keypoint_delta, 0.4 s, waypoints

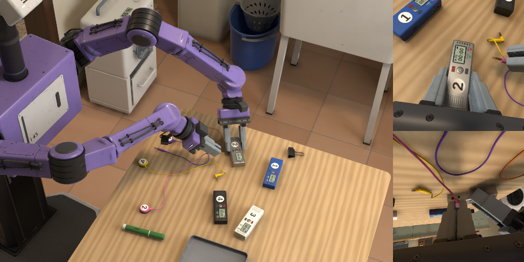R 86 1475 1300, 71 71 4, -5 0 100, 6. L 152 1510 1346, 9 77 -64, -99 0 -14, 37. Camera 1530, 1 73 68, 100 -2 0

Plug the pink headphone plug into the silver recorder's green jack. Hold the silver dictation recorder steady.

R516524488500500523497500511 L500500500536500505464499495
